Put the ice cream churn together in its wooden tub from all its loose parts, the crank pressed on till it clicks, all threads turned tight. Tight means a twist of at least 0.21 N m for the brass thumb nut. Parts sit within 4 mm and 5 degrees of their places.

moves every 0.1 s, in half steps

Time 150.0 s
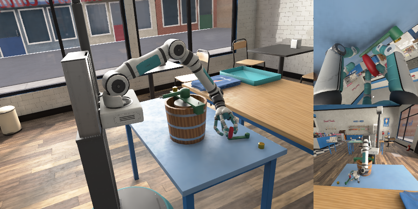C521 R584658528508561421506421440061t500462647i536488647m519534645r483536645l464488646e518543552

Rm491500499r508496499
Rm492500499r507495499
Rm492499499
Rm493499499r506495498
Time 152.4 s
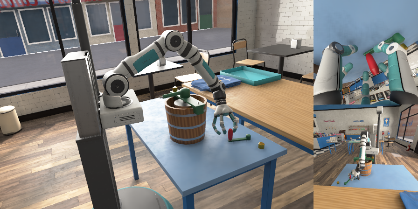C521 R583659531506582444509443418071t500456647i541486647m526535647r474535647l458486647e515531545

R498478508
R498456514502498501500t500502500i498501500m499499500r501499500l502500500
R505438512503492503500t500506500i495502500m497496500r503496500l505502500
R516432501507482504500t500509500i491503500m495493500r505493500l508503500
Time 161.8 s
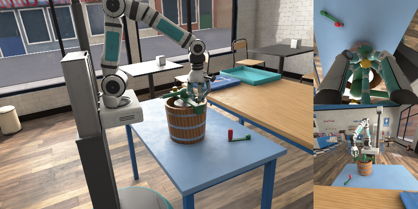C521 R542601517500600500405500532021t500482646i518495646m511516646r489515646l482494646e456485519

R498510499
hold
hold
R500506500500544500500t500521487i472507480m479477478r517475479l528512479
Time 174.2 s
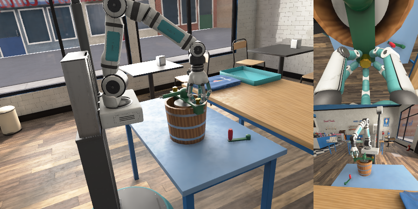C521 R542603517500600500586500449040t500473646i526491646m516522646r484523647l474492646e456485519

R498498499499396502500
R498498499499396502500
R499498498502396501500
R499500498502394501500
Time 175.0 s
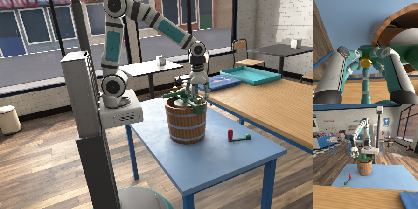C521 R542603517500600499550501586040t500473646i526491646m516522646r484523647l474492646e456485519

R498498499501396498500
R498498499500394500500
R498500499500394500500
R499500498500396500500
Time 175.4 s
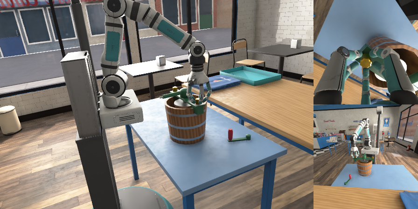C521 R542603517500600500474500596040t500473646i526491646m516522646r484523647l474492646e456485519

R499498498500396500500
R499498498500396500500
R498498499500396500500
R498498499500396500500r500499500l499500500
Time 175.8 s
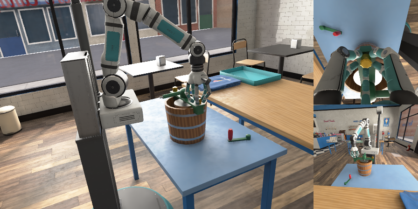C521 R542603517500600500413500549040t500473646i526491646m516522646r484523647l474492646e456485519

R498500499500422500500t500503500i497501500m498497500r502496500l503501500
R499502498500464500500t500504500i496501500m497496500r503495500l504501500
R499502498i496501500
Rt500504500i495502500m497496500r504495499l504501500
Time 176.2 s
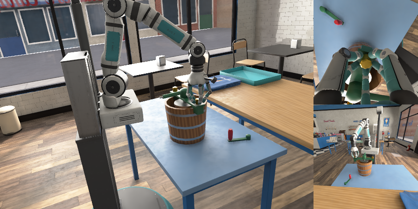C521 R542603517500600500403500525031t500476646i523492647m514519646r486519647l477493646e456485519

R500500500500528500500t500504500i495502500m497496500l504501500
R500500500500570500500t500504500r502497500l504501500
R498498499500598500500t500501499i497501498m498497498r502497498l503501498
R499498498501604498500t500508495i487504492m491488492r508489492l512504493
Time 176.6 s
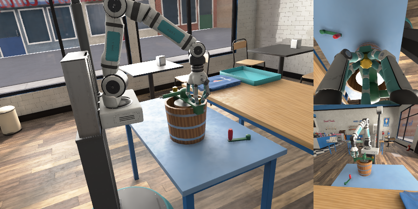C521 R542603517500600500430500572025t500479646i520493646m513517647r489517646l481494645e456485519

R499500498500604500500t500515491i478507486m486482486r513481486l520506487
R501498498500606500500t500519489i475509483m484479483r515477482l524507484
R500496500500606500500t500523485i469511476m481474476r519472475l529509478
R498496499500604500500t500524485i469512476m481473476r519471475l529509478
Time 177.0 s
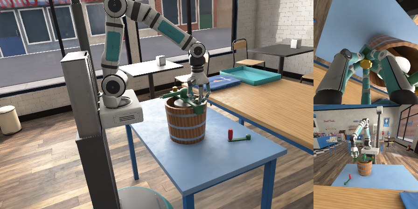C521 R542604517500600500502500600021t500480645i517493645m511515645r490515645l483494644e457485519

R498496499500604500500r518472475
R498496499500606500500m482474477
R498496499500606500500t500523485r517472476
R498494499500606500500
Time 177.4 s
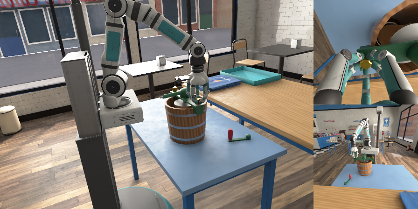C521 R542604517500600500573501568021t500481645i517493645m511515645r490515645l483494644e457485519

R498494499500604500500
R498496499500604500500
R498494499500606500500i471512477m482474478
R498494499500606500500
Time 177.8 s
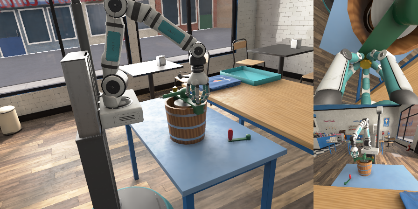C521 R542604517499600500600501496021t500481645i517493645m511515645r490515645l483494644e457485519

R500494500500604500500
R500494500500604500500i471513477m483474478r516471476
R500494500500606500500
R500494500498606499500
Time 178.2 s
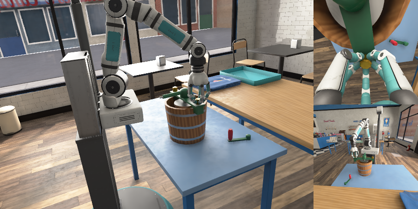C521 R542604517499600500567501426021t500480645i517493645m510515645r490515645l483494644e457485519

R500494500498604499500
R500494500501604498500
R500494500501606498500
R500494500500606500500
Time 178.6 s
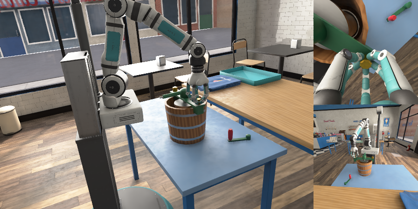C521 R542604517499600500494500400021t500481645i517494645m510515645r490515645l483494644e457485519

R500494500500604500500
R500494500500604500500
R500494500500606500500
R500494500500606500500i471512478m484474479r516470475l529508479
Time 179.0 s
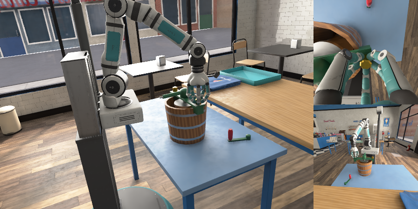C521 R542604517499600501425500434021t500481645i517494645m510515645r490515645l483494644e457485519

R500494500498604499500
R500494500498592499500
R500494500501552498500
R500494500501516498500
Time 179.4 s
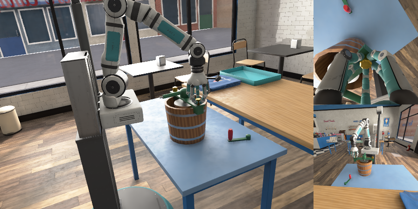C521 R542604517500600500402500481021t500481645i517494645m510515645r490515645l483494644e457485519

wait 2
Rt500516491i480509487m490482488r511480486l519506488
R501492498t500504498i495502497m497495497r503495497l505502497
Rt500499500i501500500m500501500r499500500l499500500
R500492500500492500500
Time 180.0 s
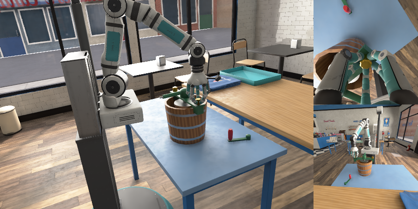C521 R542603517500600500402500481024t500479645i519494646m511517646r489516646l482494645e456485519

R500494500500456500500t500499499m500500499r500500499
R499496498500416500500i500500499m500499499l500500499
R499498498500398500500t500496500i503498500m502500499r499502499l497499500
R498500499502396501500t500497500i503498499m503501499r498503499l496499499
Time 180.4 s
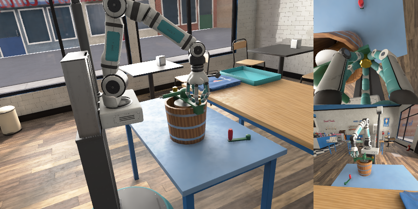C521 R542603517500600500424500434027t500478645i520493645m512518646r487517645l480492645e456485519

R498500499502396501500i503498499
R499500498500394500500i501499500l499500500
R499498498500394500500t500499501i502500501m501502501r499502501l499500501
R498498499500396500500t500498501i503500501m502502501r498502501l498500502
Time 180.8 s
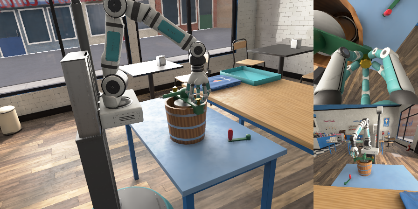C521 R542603517500600500494500400032t500476645i523492645m514520645r486520645l478492644e457485519

R498500499500396500500t500497501i503500501m502503501l497499502
R499500498500394500500r499502501l497499502
R499498498502394501500t500498501r499502501
R499498498502396501500i501500501
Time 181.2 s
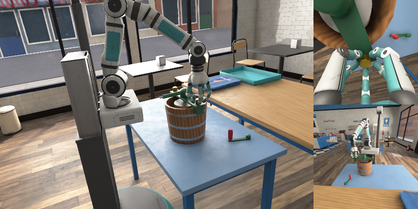C521 R542603517499600500567501426038t500473646i525492646m516522646r484522646l475491646e457485519

R498498499500396500500
R498498499500396500500l499500500
R498498499500396500500
R501500498500396500500
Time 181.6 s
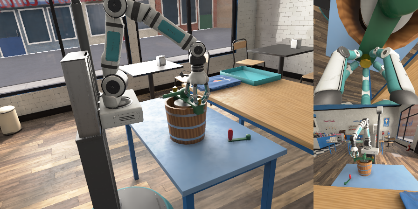C521 R542603517499600500600501495039t500472647i526492647m516522646r484523646l474491647e457485519

R501500498500394500500
R499498498500394500500
R498498499500396500500
R498498499502396501500
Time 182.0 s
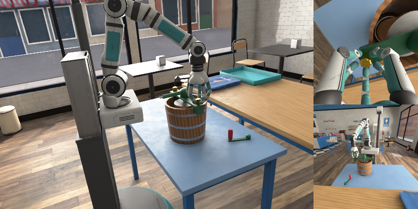C521 R542603517500600499573501568039t500472647i526492647m516522646r484523646l474491647e457485519

R498500499502396501500
R499500498500396500500
R499498498501394498500
R498498499501394498500
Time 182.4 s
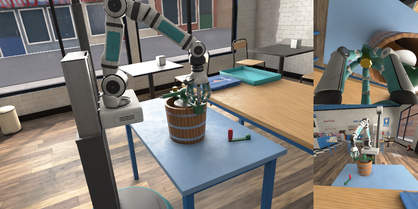C521 R542603517500600500503500600039t500472647i526492647m516522646r484523646l474491647e456485519

R498498499500396500500
R498498499500396500500
R499498498500396500500
R499498498500394500500
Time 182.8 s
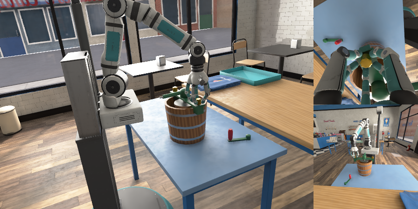C521 R542603517500600500431500573039t500472647i526492647m516522646r484523646l474491647e456485519

R499500498500394500500i499500500
R498500499500424500500t500504500i496501500m499498500r502497500l504501500
R498502499500466500500t500505500i495502500m498497500r502496500l505502500
Rt500505500i495502500r503496500
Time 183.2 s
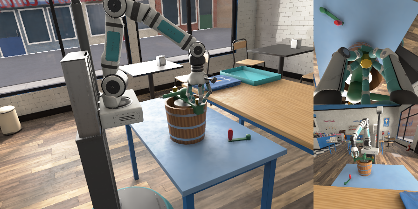C521 R542603517500600500403500526035t500475647i524492647m515521646r485521646l476492647e457485519

Rt500505500i495502500m498497500r503496500l505502500
R499500498500528500500t500504500i496501500m498497500r503496500l505502500
R499500498500570500500t500503500m498497501l504501500
R498498499501598498500t500501500m498497501
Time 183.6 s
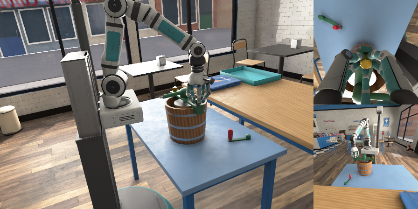C521 R542603517500600500412500548027t500479647i520493647m513518646r488517647l481494647e457485519

R498498499501604498500t500505498i493503497m497496498r503494497l506502497
R498498499500604500500t500511495i484507491m492489492r509487492l515504492
R498498499500606500500t500513493i481509488m490487490r510485490l518505489
R498498499500606500500t500509495i486508492m494491494r508490493l513503493
